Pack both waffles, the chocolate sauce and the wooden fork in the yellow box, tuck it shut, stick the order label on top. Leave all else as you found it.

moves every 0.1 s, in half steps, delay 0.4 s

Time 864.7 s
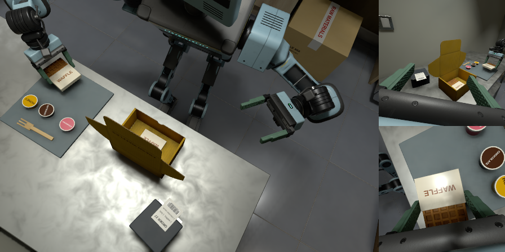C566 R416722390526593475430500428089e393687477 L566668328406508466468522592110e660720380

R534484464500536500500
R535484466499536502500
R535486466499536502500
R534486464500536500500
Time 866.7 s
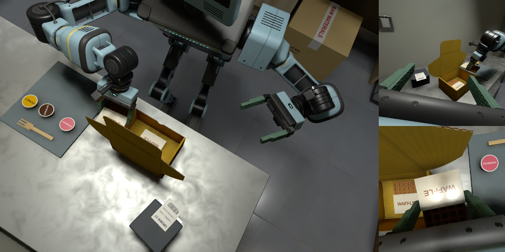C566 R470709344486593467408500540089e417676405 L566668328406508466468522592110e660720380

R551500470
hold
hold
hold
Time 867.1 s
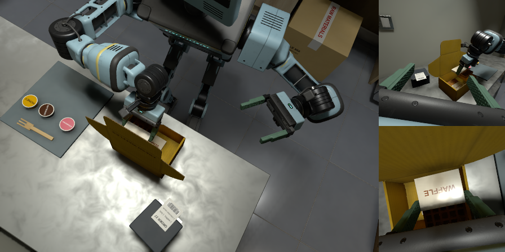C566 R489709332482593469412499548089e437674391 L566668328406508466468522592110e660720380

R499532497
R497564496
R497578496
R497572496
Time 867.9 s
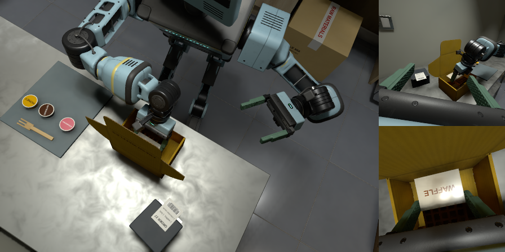C566 R495723328482593469414500550089e443682387 L566668328406508466468522592110e660720380

hold
R500502500
hold
hold
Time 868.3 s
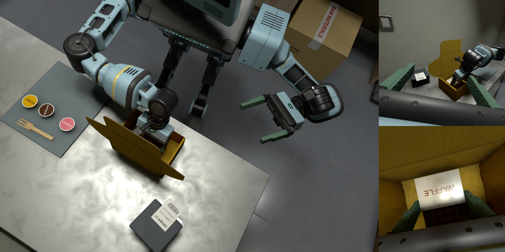C566 R495729327482593469414500550089e442685387 L566668328406508466468522592110e660720380

hold
R500456500
R496412503500500500466e501446503
R480404512499506502500
R458420526498512504500e474440520
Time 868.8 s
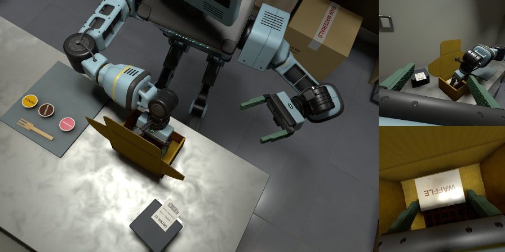C566 R495730327482593469414500550102e442685387 L566668328406508466468522592110e660720380

R431452539495516504500e449448535 Le500500500
R413482548494520508500e433458547
R406498553494524508500e433462553
R407498556494524508500
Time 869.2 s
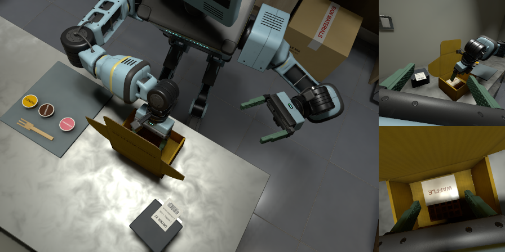C566 R493715329481593469415500552085e442676388 L566668328406507466468522592110e660720380

R407498556494524508500e439476559
R406500553495524509500e444474561
R405500550493524510500e446486562
R403506549493524510500e447504560
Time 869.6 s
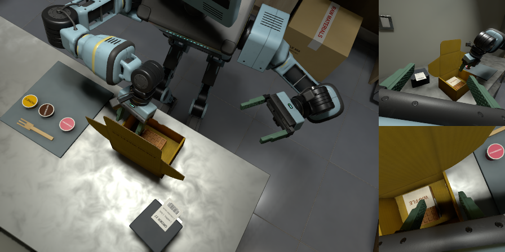C566 R476709339471590468423498564068e428666398 L566668328406508466468522592110e660720380

R400512543494524508500e452512559
R400516534494524508500e454514560
R401524528494524508500
R400528521494524508500
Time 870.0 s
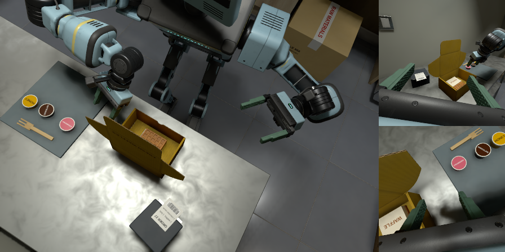C566 R455709351460586469436498577068e415662412 L566668328406508466468522592110e660720380

R399530518495524511500
R406528517495522509500
R444518509495514504500
R481506502
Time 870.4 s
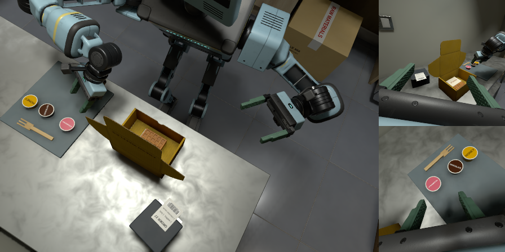C566 R430713360449582474454499589068e402668428 L566668328406508466468522592110e660720380

hold
hold
hold
hold
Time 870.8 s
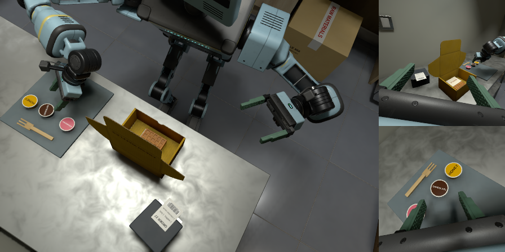C566 R414718362442578479466500594068e399671434 L566668328406508466468522592110e660720380

R500510487500510500500e512494477
R495524475500518500500
R479540476500512500500
R465550485
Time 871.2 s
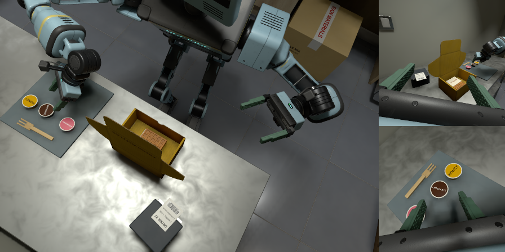C566 R414718362441578479466500594068e399671434 L566668328406508466468522592110e660720380

R466544492
R474532494
R484520496
R492512498500500500480
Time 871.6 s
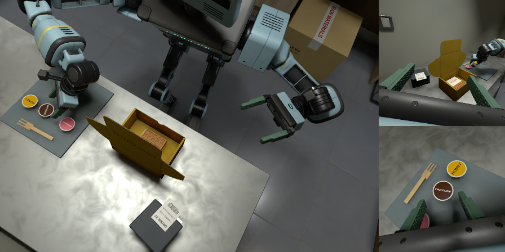C566 R411725358440578484474500597068e401673429 L566668328406508466468522592110e660720380

R494506499
R496504498
hold
hold
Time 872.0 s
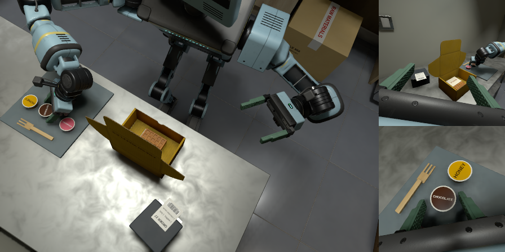C566 R406731357440578484474500597068e400677430 L566668328406508466468522592110e660720380

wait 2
R505466498500498500500
R517434497500496500500e504466502 Le498500499
R551430497500488500500e511460492
R581446494500480500500
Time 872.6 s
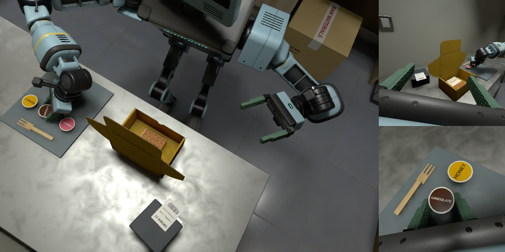C566 R406732357440578484474500597049e400677430 L566668328406508466468522592110e660720380

R594456492500476500500
R598460489500476500500
R600464484500476500500e533472456
R601472477500474500500e537472454
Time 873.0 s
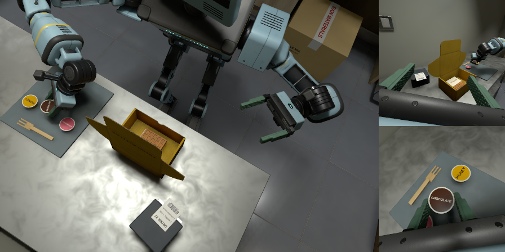C566 R413720356441578480468500595049e401671429 L566668328406508466468522592110e660720380

R600478468500474500500e542478449
R597486460500474500500e549484444
R596494452500474500500e554490442
R594498447501476498500e555494445
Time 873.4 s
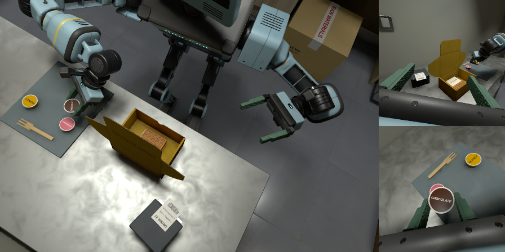C566 R438711352446578467448500585049e409664419 L566668328406508466468522592110e660720380

R593498444501476498500
R592498443500474500500
R592500443500474500500
R593502444498476499500
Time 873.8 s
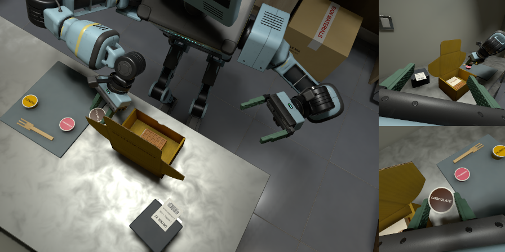C566 R457709343453578459434500575049e417662409 L566668328406508466468522592110e659720380

R593502444498476499500e567502460
R587500448500476500500e564500467
R554498469
R516498490498496499500
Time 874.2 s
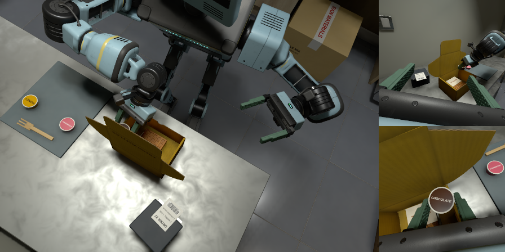C566 R480709329463578450420500560049e435663395 L566668328406508466468522592110e660720380

hold
R497500501
R500504500
R498526499
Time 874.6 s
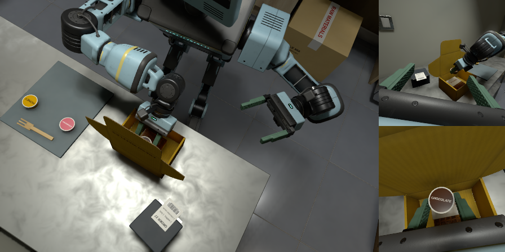C566 R492708322468578447414500551049e444663390 L566668328406508466468522592110e660720380

R496548500
R496558500
R497556501500498500500
R499544502
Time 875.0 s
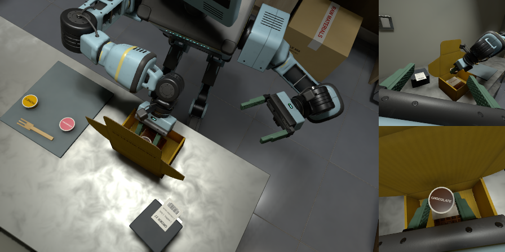C566 R492711322468578446414500551049e444664390 L566668328406508466468522592110e660720380

R500530500
R500518500
R500510500500500500513
hold
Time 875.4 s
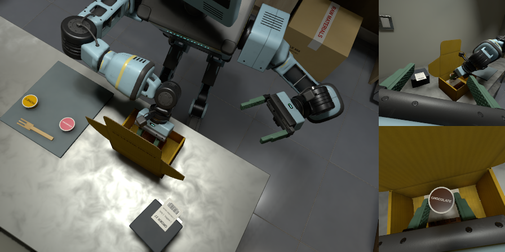C566 R491722322469578446414500550049e443669389 L566668328406508466468522592110e660720380

R500502500
hold
hold
hold
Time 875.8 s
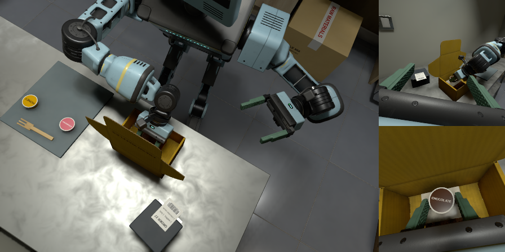C566 R491725322469578446413500550062e442672389 L566668328406508466468522592110e660720380

R504456511e501468507
R504418522500498500469
R486418536502488501500
R460444543504476502500
R439472545504468502500
R433492544504466500500
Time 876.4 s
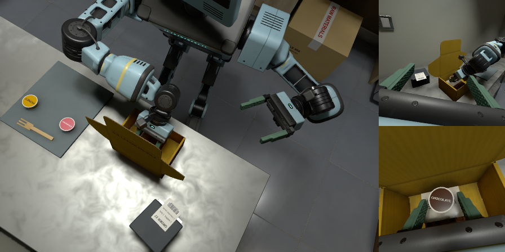C566 R492722323469578446413500550062e442669389 L566668328406508466468522592110e660720380

R430500545504466500500
R432502546504464500500e413514583
R432502546506464501500e422514588
R431500543506464501500e428518593
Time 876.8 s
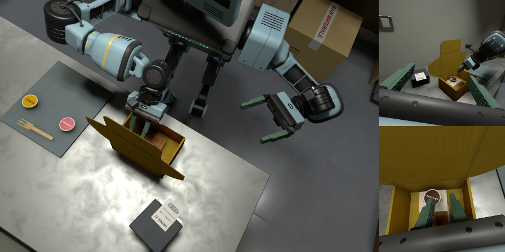C566 R482709333479579442405498532031e424663402 L566668328406508466468522592110e659720380

R431502539504464500500
R430504536504464500500
R429506529504464502500
R429506520504464502500
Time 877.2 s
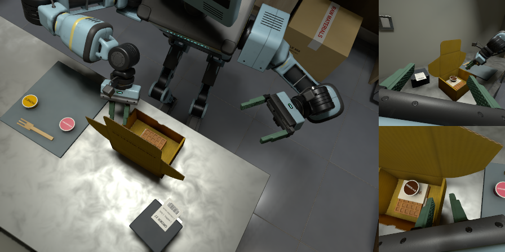C566 R467708343494581441400497505031e406667422 L566668328406507466468522592110e659720380

R427508512504464500500
R424508504504464500500
R423510497504464502500
R424512491504464502500e495510513
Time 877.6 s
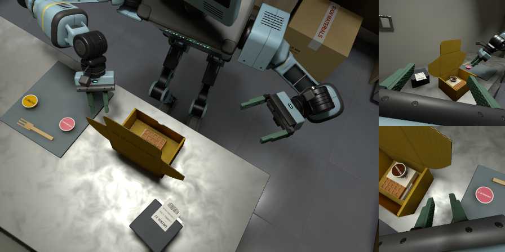C566 R454709350508582443402497481031e398672437 L566668328406508466468522592110e659720380

R423514483504464502500
R422512481504464502500
R422514481504464502500
R422512481504462502500
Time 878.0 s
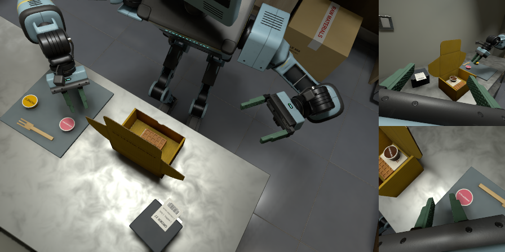C566 R437711351522583449410497456031e394678448 L566668328406508466468522592110e659720380

R420514482504462502500
R421512480504466502500
R428510483504470502500
R436510485504472502500
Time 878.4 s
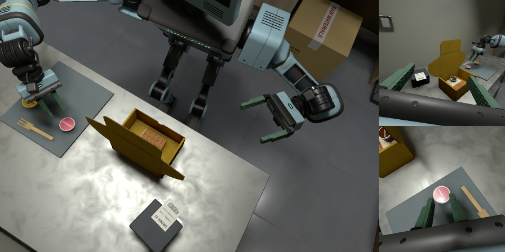C566 R417714347535585461428498431031e395680442 L566668328406508466468522592110e659720380

R448508487501478503500
R474504494501488503500
hold
hold
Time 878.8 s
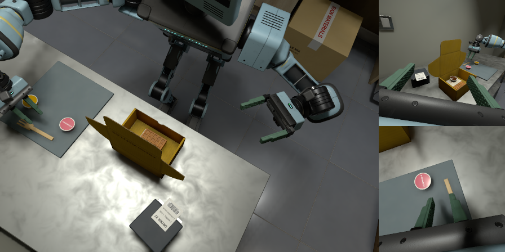C566 R402716344543586472446500416031e398681432 L566668328406508466468522592110e659720380

hold
R513540493
R526574484500502500500
R525568486
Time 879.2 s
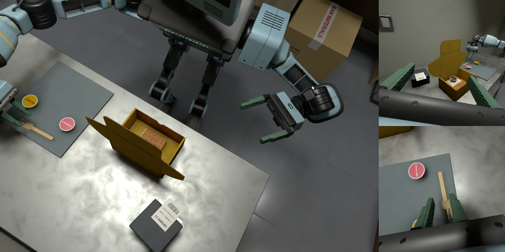C566 R396717342545586478455500411031e402681424 L566668328406508466468522592110e659720380

R521540490
R513522496
R506514496500500500478
R504508497
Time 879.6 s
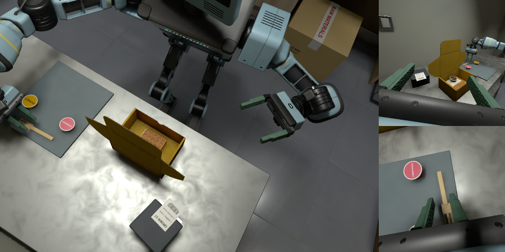C566 R398726341544587478454500411031e402685424 L566668328406508466468522592110e659720380

R504504497
hold
hold
R505468503e496478507
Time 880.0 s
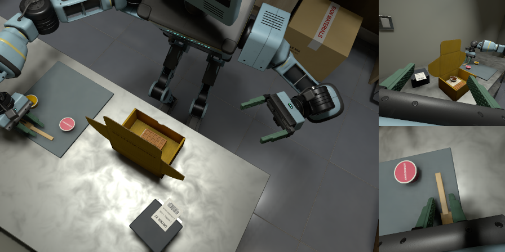C566 R402732339544587477454500411015e402688424 L566668328406508466468522592110e659720380

R516436508
R543438522
R571458536500502500500
R584470543
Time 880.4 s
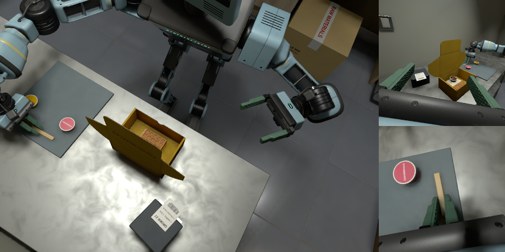C566 R402732339544587478454500411012e402688424 L566668328406508466468522592110e659720380

R587474544
R588474543
R588474543500502500500
R588474543
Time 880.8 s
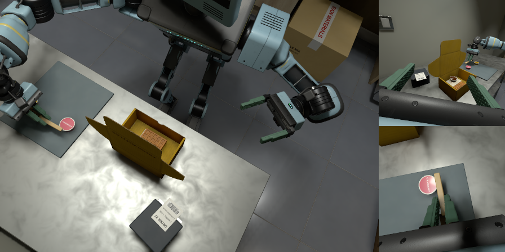C566 R414720345544587477453500412012e399682431 L566668328406508466468522592110e660720380

R590476539e496484516
R594478527e501480503
R598480514501502498500
R598486496
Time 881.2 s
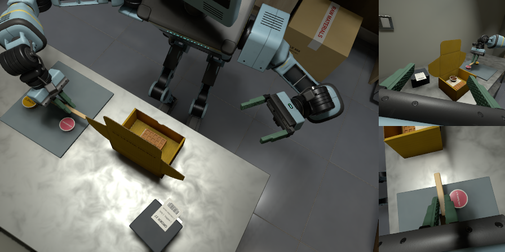C566 R436714355543587476452500412012e395680441 L566668328406508466468522592110e659720380

R594492478
R592496461498502499500
R592498452e541478424
R589498449
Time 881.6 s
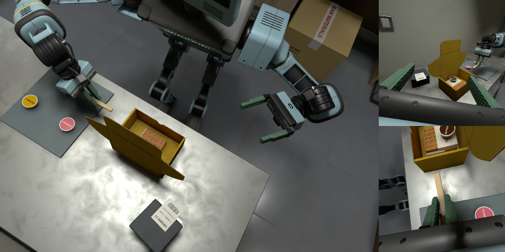C566 R454710359543587476452500413012e396677440 L566668328406508466468522592110e659720380

R587500448
R585500447500502500500
R584500449
R586500450
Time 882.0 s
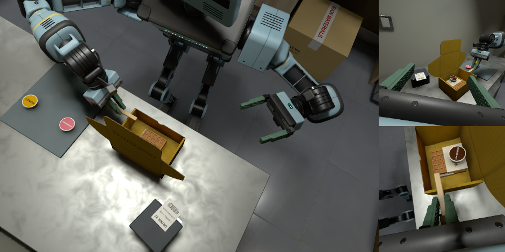C566 R475709350544587476451500413012e403673425 L566668328406508466468522592110e660720380

R583500452497502501500e565486443
R551500470
hold
hold
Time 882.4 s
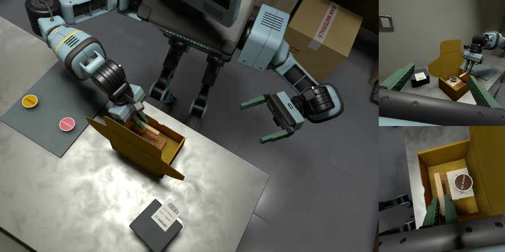C566 R496709337543587476450501413012e419671404 L566668328406508466468522592110e660720379

hold
hold
hold
R488522501
